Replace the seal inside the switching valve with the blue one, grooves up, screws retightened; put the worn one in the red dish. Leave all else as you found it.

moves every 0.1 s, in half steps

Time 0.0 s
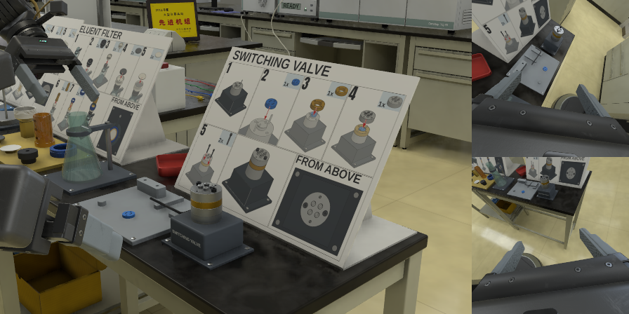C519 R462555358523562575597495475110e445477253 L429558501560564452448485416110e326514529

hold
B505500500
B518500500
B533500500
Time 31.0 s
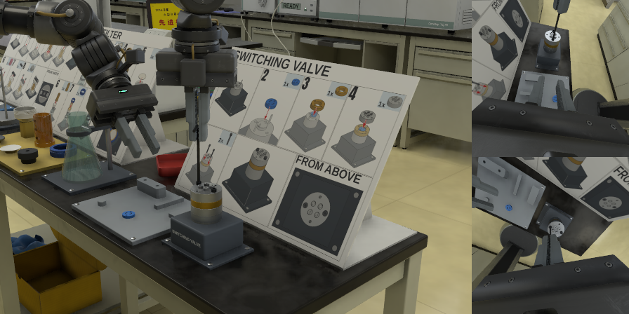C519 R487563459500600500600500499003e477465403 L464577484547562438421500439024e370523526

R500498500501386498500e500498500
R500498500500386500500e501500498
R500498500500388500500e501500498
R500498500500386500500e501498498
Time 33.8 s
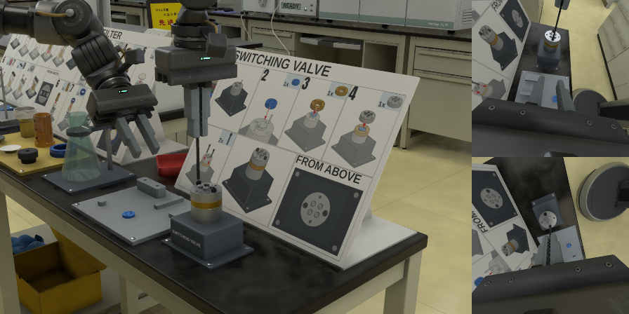C519 R487562458500600500412500452003e479472401 L464577484547562438421500439024e370523526

R500500500500618500500e500500500
R500498500500618500500e497502500
R500498500500618500500e500498500
R500498500500616500500e503498500
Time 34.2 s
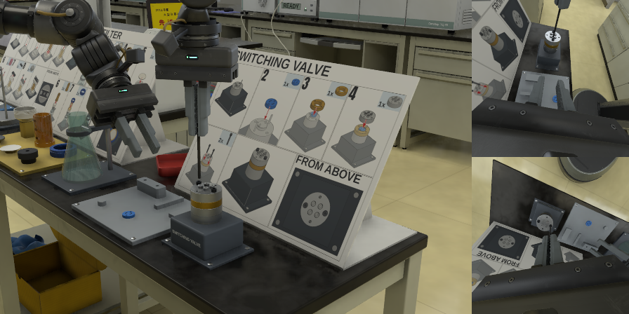C519 R487561458500600500405500532003e479471401 L464577484547562438421500439024e370523526

R498502499500602500500e504502498
R500498500502584501500
R498502499500552500500
hold
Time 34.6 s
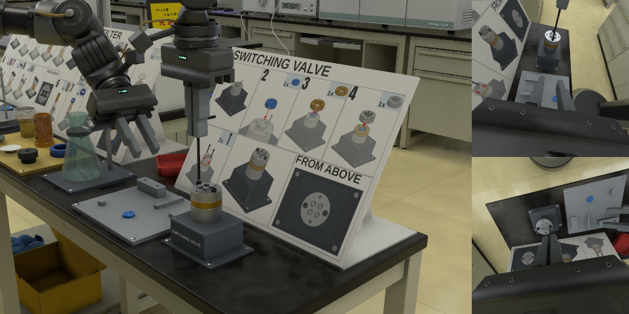C519 R487562458500600500432500574003e480473401 L464577484547562438421500439024e370523526

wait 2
R500500500
R500502500
R500504500
R500504500
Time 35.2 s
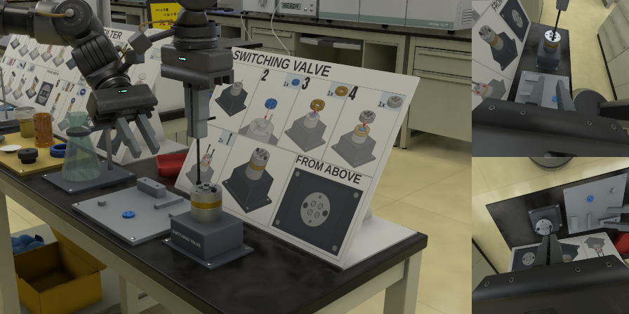C519 R487562458500600500432500574003e479473401 L464577484547562438421500439024e370523526

R500504500
R500506500
hold
hold
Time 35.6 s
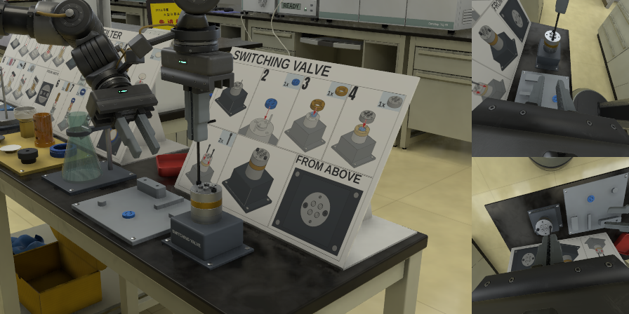C519 R487563458500600500432500574003e479474401 L464577484547562438421500439024e370523526

hold
R500500500500484500500
R502500501500464500500e500486503
R502500501500432500500
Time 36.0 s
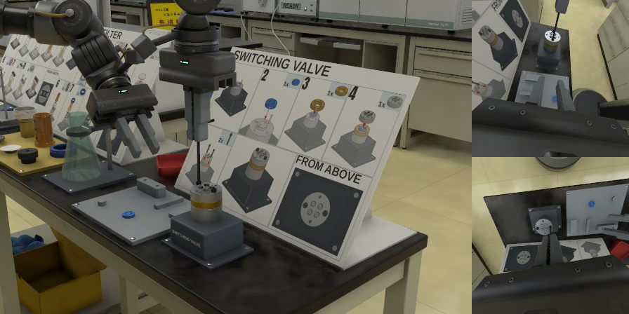C519 R487563458500600500421500561003e479473401 L464577484547562438421500439024e370523526

R502500501500404500500
R502500501500390500500
R502500501501386498500e491466506
R500500500501386498500
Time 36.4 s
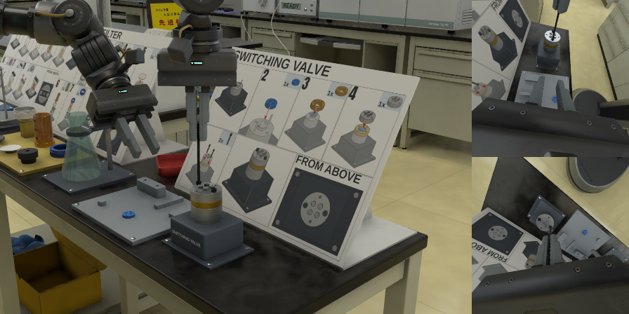C519 R487563458500600500401500488003e477468403 L464577484547562438421500439024e370524526

R500500500501386498500
R500500500498386499500e498490503
R500500500498388499500
R500500500500388500500e500498500
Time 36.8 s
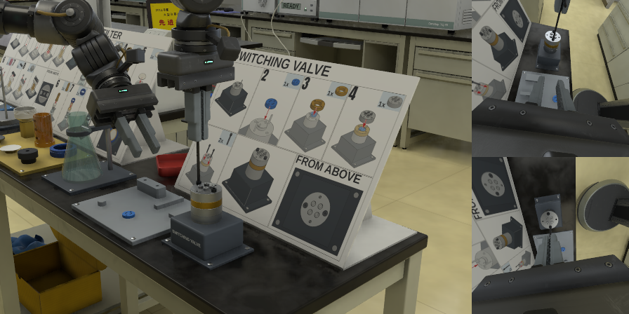C519 R487563459500600499439500420003e476464404 L464577484547562438421500439024e370523526

R500500500500386500500e502502497
R500498500500386500500e502502497
R502498501500386500500e502500497
R500498500500388500500e502500497
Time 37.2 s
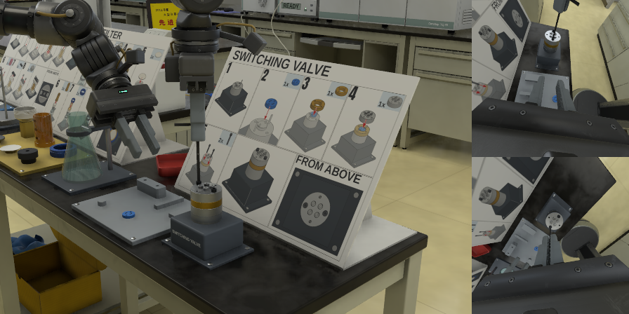C519 R487563459500600500515500401003e476465404 L464577484547562438421500439024e370523526

R500498500501386498500e501498498
R500498500501384498500e502496497
R503498500500386500500e502498497
R502498501500388500500e501498498
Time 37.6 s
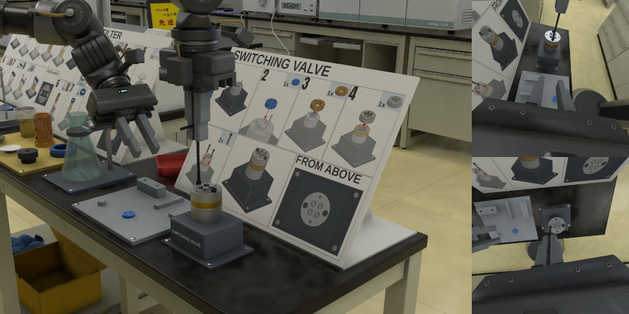C519 R487563459500600500581500442003e476465404 L464577484547562438421500439024e370523526

R502498501500386500500e501498498
R500498500501384498500e501498498
R500498500501386498500e502498497
R500498500501386498500e502498497
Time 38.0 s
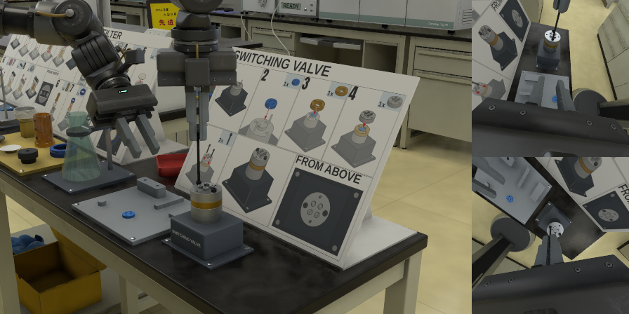C519 R487563459501600500598499519003e476464403 L464577484547562438421500439024e370523526

R500498500500386500500e500498500
R502498501500386500500e500500500
R500498500500386500500e500500500
R500498500500386500500
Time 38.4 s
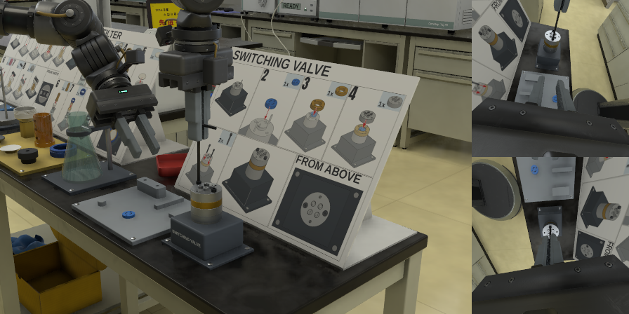C519 R487563459500600500555500584003e476464403 L464577484547562438421500439024e370523526

R500498500500394500500e495488504
R500492500
R500488500501498498500
R500490500501556498500
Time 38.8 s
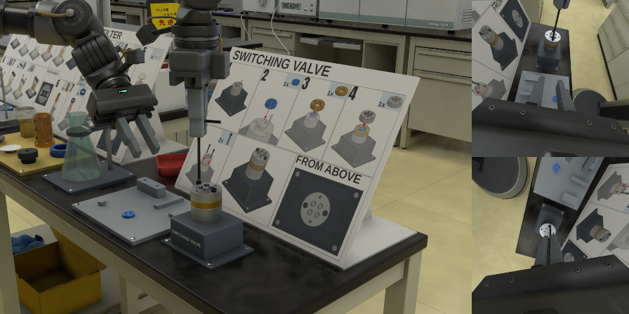C519 R487561459500600500528499596003e476462404 L464577484547562438421500439024e370523526

R500496497500596500500
R500500497499614502500
R500500500500616500500
R500502500500618500500
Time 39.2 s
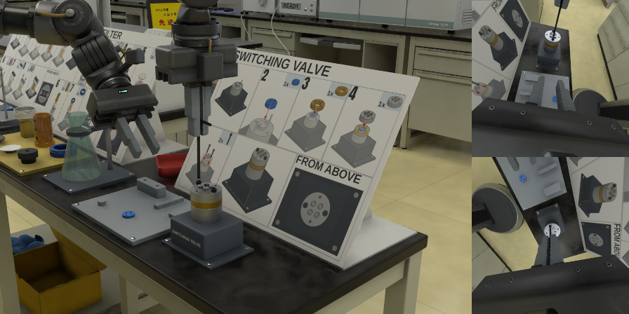C519 R487561459500600500588500547003e478467402 L464577484547562438421500439024e370523526

R500500500500620500500e505518496
R498500499500618500500
R500500500500618500500e505512496
R500502497500616500500e505510496
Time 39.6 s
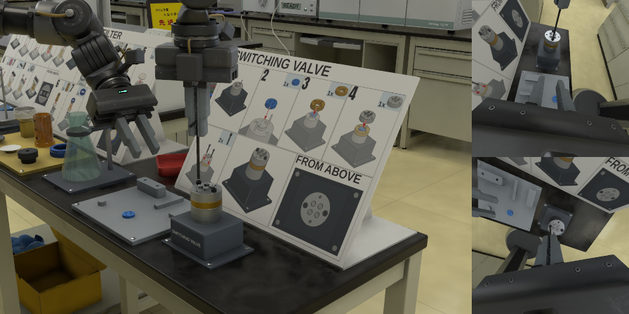C519 R487561458500600500594500466003e479471401 L464577484547562438421500439024e370523526

R500500500500618500500e500502500
R500498500500618500500e500498500
R498500499500620500500e500500500
R500498500500618500500e500502500
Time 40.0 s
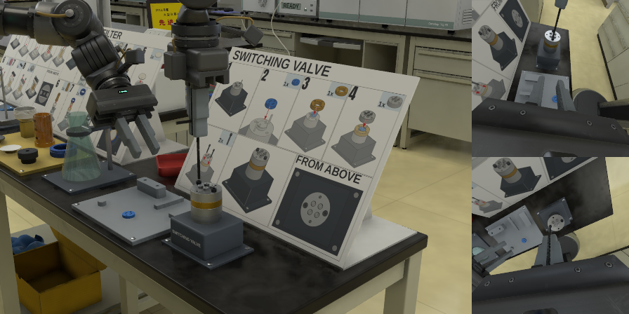C519 R487561459500600500538500407003e479471401 L464577484547562438421500439024e370524526

R498498499500618500500e500500500
R498500499500616500500e499496502
R500500500500618500500e499500502
R500500500500618500500e499502502
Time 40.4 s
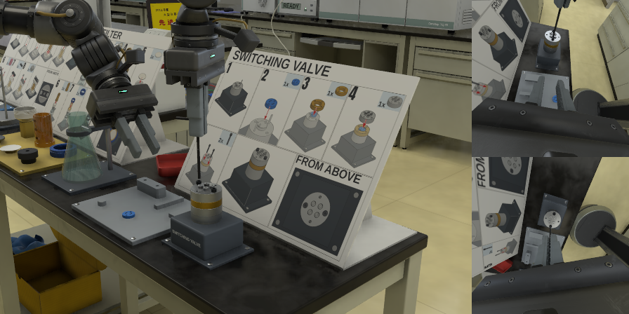C519 R487561458501600500457500410003e479471401 L464577484547562438421500439024e370523526

R498500499500618500500e500502500
R500498500500618500500e503498500
R498500499502618501500e501498498
R498500499500618503500e500498500 Le500500500
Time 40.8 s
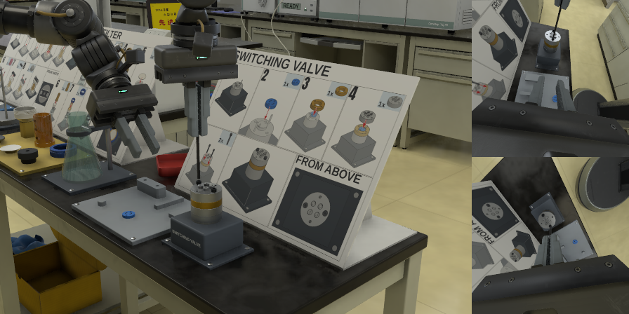C519 R487561459500600500404500470003e479471401 L464577484547562438421500439024e370523526

R501500498500618500500e500498500
R500502497500620500500e500506497
R502496501500614500500e501498498 Le500496500
R498500499500602503500
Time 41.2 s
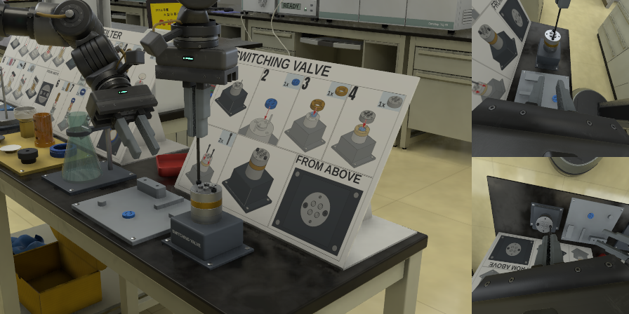C519 R487561458500600500413500550003e479472401 L464577485547562438421500439024e370524527

R500498500500584500500
R500504497500552500500
R500500500
hold
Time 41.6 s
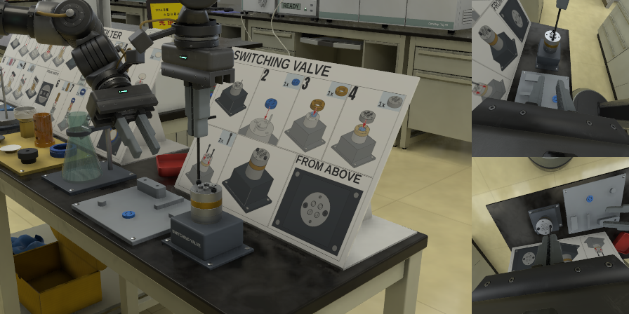C519 R487561458500600500432500574003e480474401 L464577484547562438421500439024e370523526

R500498500500500500500
R500498500
R500500500
hold
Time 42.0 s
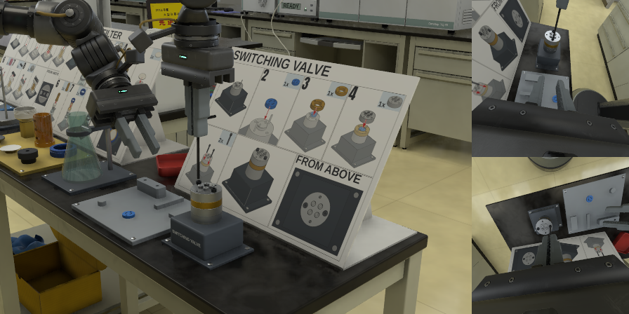C519 R487561458500600500433500574003e480474401 L464577484547562438421500439024e370523526

R500504500
R500504500
R498506499
R498506499
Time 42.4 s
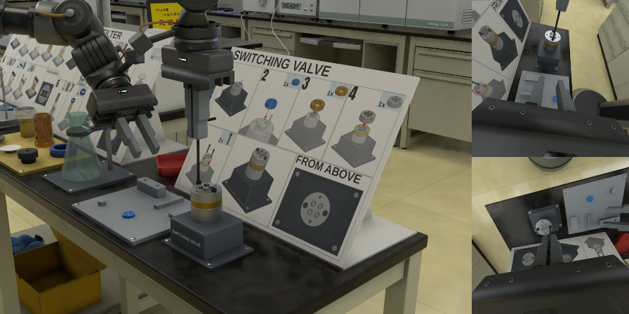C519 R487562458500600500433500574003e479474401 L464577484547562438421500439024e370523526

hold
R498504499
hold
hold
hold
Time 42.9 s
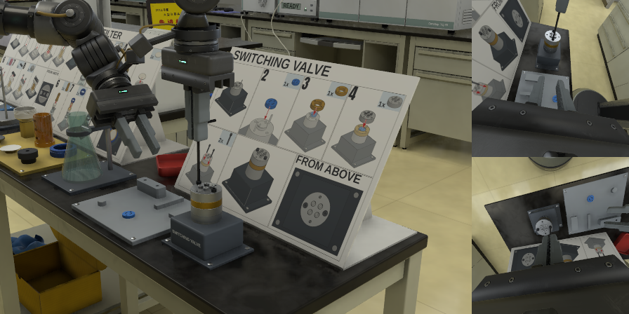C519 R487563458500600500433500574003e480475401 L464577484547562438421500439024e370523526

R500500500500484500500e500490503
R502500501500462500500
R502500501500430500500
R502500501500404500500
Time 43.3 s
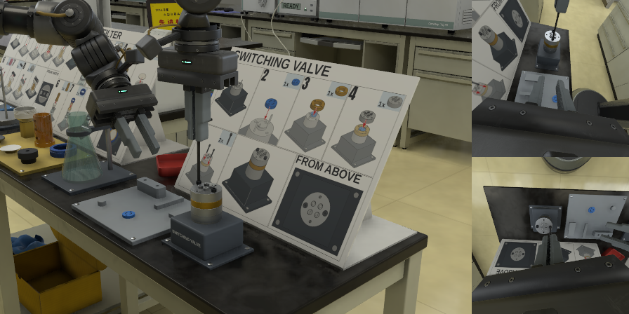C519 R487563458500600500411499546003e479473401 L464577484547562438421500439024e370523526

R500500500500390500500
R500500500501388498500e488468509
R500500500501386498500
R500498500501386498500
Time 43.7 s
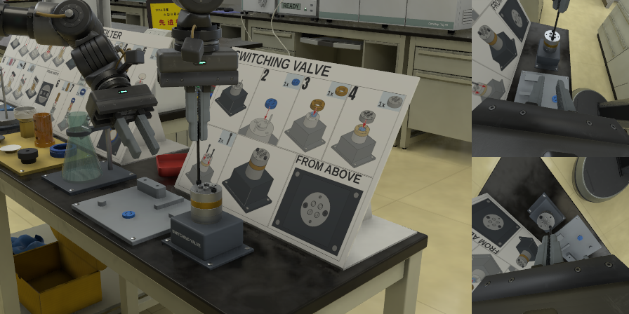C519 R487563458500600501405500468003e477467402 L464577484547562438421500439024e370524527

R502498501498388499500e492482507
R502498501498386499500e496494505
R500498500501386498500
R500498500501386498500e502496497
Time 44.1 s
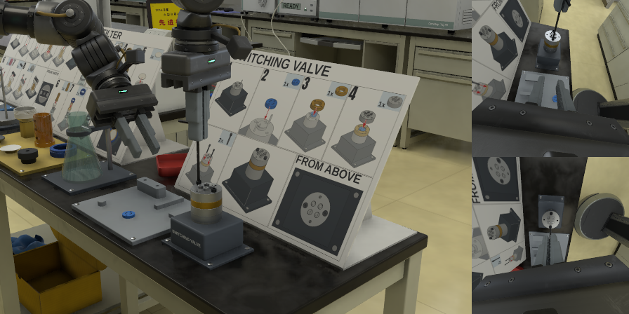C519 R487563459500600500457500410003e476464404 L464577484547562438421500439024e370523526

R500498500501388498500e501500498
R500498500500386500500e500500500
R502498501500386500500e501498498
R500498500500386500500e501500498
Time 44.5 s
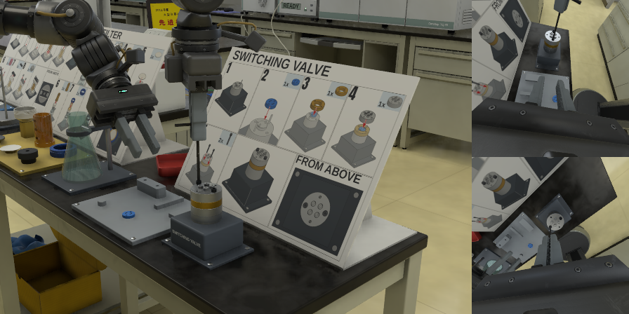C519 R487563459500600500535500406003e476464404 L464577484547562438421500439024e370523526

R500498500501386498500e501500498
R500498500501386498500e502498497
R500498500500388500500e501498498
R502498501500386500500e500500500
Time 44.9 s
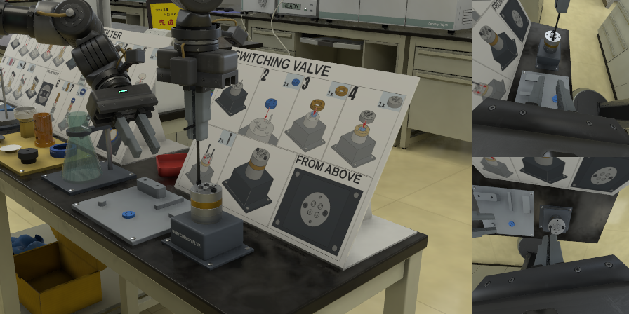C519 R487563459500600500591500460003e476465403 L464577484547562438421500439024e370523526

R500498500500386500500
R500498500503386500500e501496498
R500498500503386500500e504498495
R500498500500386500500e502500497
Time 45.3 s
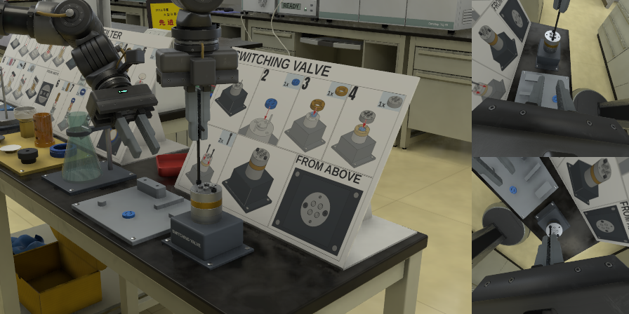C519 R487563458500600500593500538003e476464403 L464577484547562438421500439024e370523526

R500498500500386500500e500500500
R500498500500386500500e500500500
R500498500500386500500
R500498500500394500500
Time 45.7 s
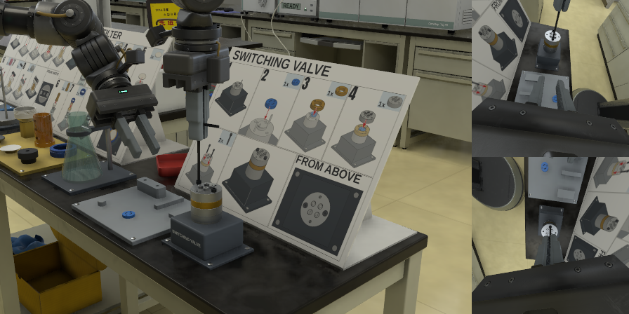C519 R487563459500600500537500593003e476463404 L464577484547562438421500439024e370524526

R500492500
R500488500500496500500
R500490500500554500500
R498498499500594500500
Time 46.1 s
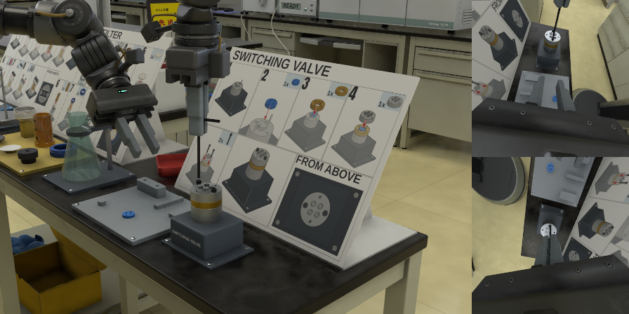C519 R487561459500600500544500590003e475461404 L464577484547562438421500439024e370523526

R500500497500614500500
R501500498500620500500
R500500500500618500500
R500500500500618500500
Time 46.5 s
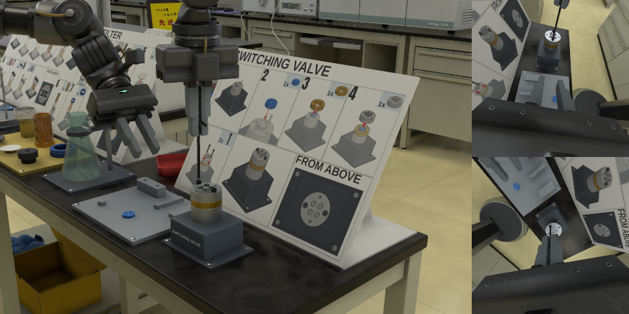C519 R487561459500600500596500528003e478467402 L464577484547562438421500439024e370523526

R500500500500618500500
R498500499500618500500
R500500500500616500500e501512498
R500500500500618500500e500498500
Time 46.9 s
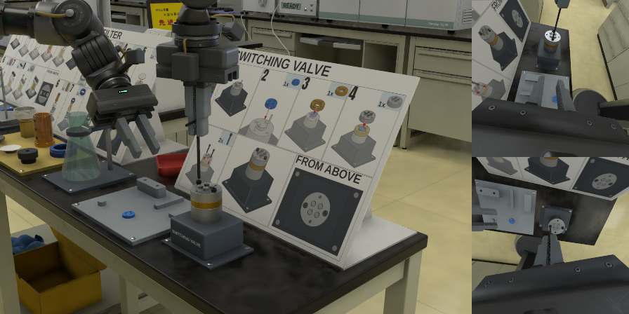C519 R487561459500600501585500448003e479472401 L464577484547562438421500439024e370524526

R500500500500620500500e499492502
R498498499500620500500e500498500
R498500499499618502500e498502503
R498500499499616502500e502502501
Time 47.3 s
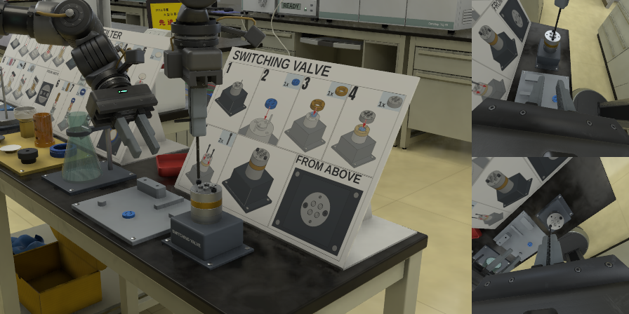C519 R487561458500600500519500402003e479471401 L464577484547562438421500439024e370523526

R500500500500618500500e500502500
R500500500500620500500e500496500
R500500500500618500500e499494502
R498498499500618500500e500496500
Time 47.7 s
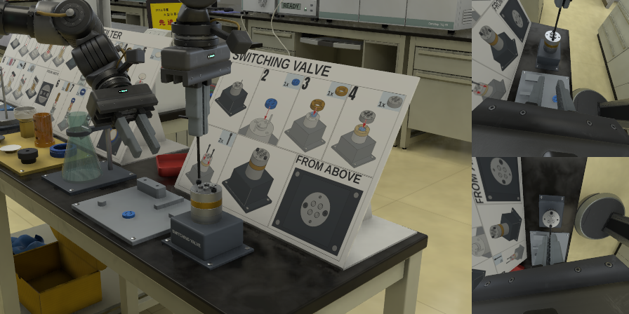C519 R487561459500600500440501420003e479471401 L464577484547562438421500439024e370523526

R498500499499618502500e503502500
R501498498499620502500e499500502
R500500500500616500500e500504500
R500500500500618500500e501504498
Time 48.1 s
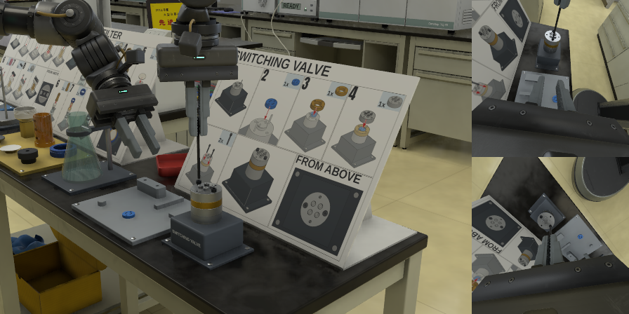C519 R487561459500600500400500491003e479471401 L464577484547562438421500439024e370523526

R498500499500618500500e500496500
R500498500500616500500e499492502
R500498500500602500500
R500500500500584500500e504510498
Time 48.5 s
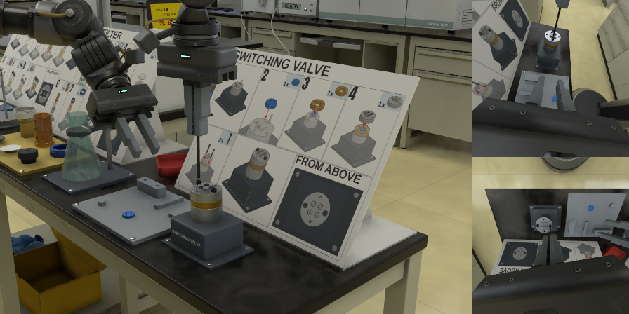C519 R487561458500600500422500563003e479471401 L464577484547562438421500439024e370523526

R500500497500550500500
R501500498500520500500
R500500500
hold
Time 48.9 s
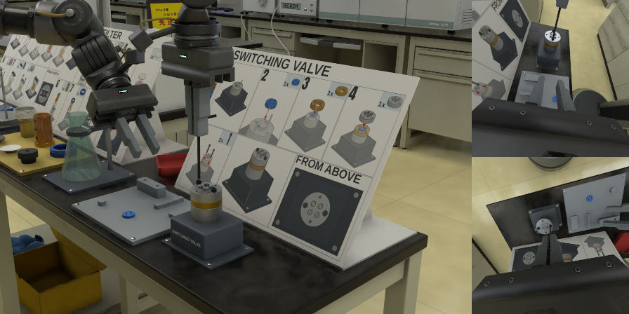C519 R487561458500600500433500574003e479472401 L464577484547562438421500439024e370523526

hold
R498502499
R498504499
hold
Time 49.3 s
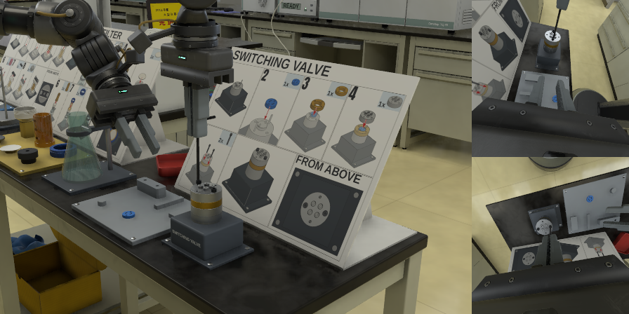C519 R487562458500600500433500574003e479473401 L464577484547562438421500439024e370523526

R500504500
R500506500
R500506500
R500506500
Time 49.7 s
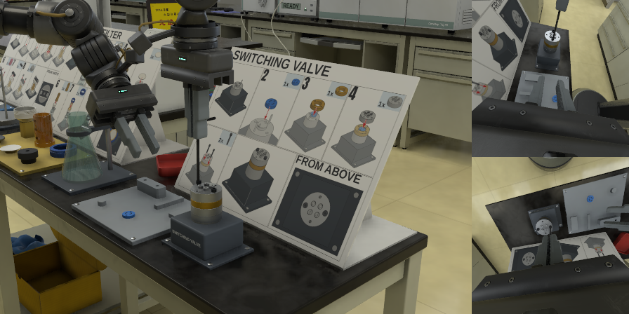C519 R487562458500600500433500574003e479473401 L464577484548562438421500439024e370523526

hold
hold
R500500500
R500496500
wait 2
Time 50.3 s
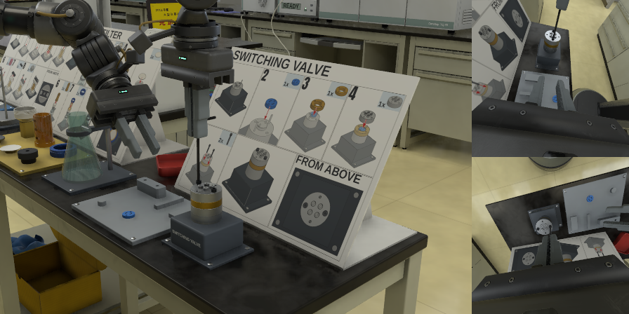C519 R487562459500600500433500574003e479473401 L464577484547562438421500439024e370523526

R500500500
R500502500
R500506500
R500506500
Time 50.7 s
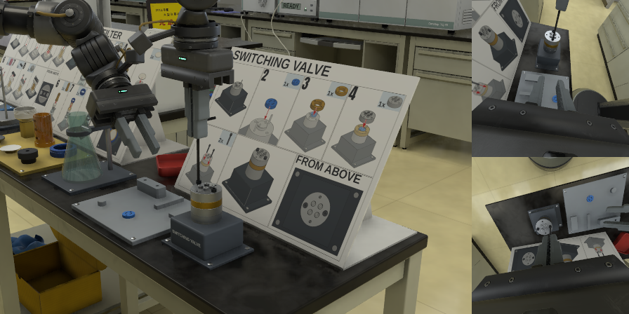C519 R487562459500600500433500574003e479473401 L464577484547562438421500439024e370523526

R500504500
hold
hold
R500500500500460500500
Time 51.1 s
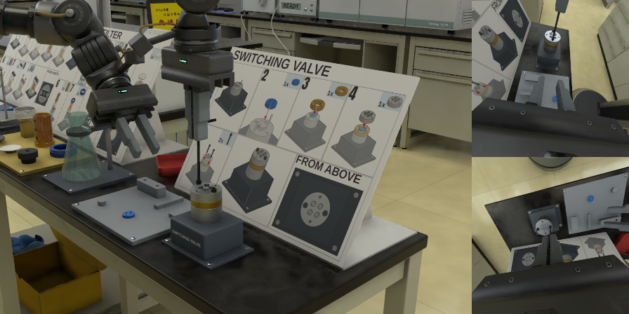C519 R487563459500600500433500574003e479474401 L464577484547562438421500439024e370523526

R500500500500420500500
R500500500500396500500e494472505
R500500500500388500500
R500500500500382500500
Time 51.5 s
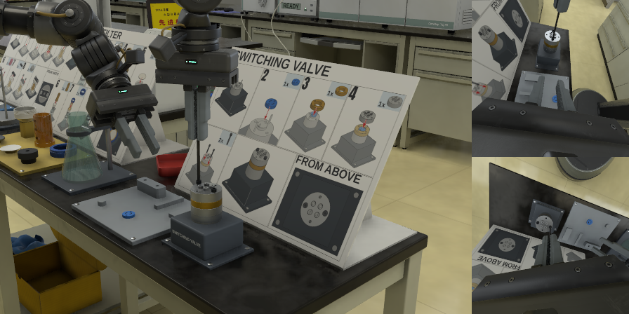C519 R487563459500600500401500517003e478469402 L464577484547562438421500439024e370524526

R500500500500382500500
R500500500500382500500
R500500500501384498500
R500500500501382498500e500494500
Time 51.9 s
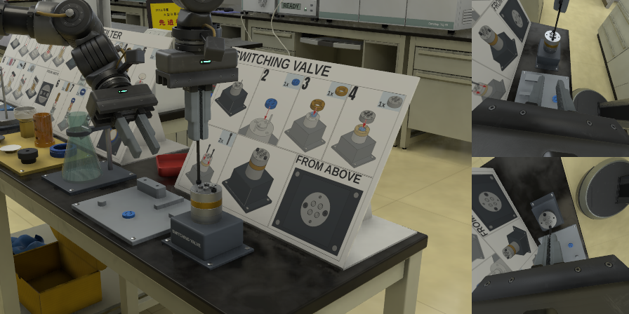C519 R487563458500600500421500439003e476464403 L464577484547562438421500439024e370524526

R500500500500382500500e500500500
R500500500500382500500e500502500
R500500500500382500500e501500498
R500500500501382498500e501498498
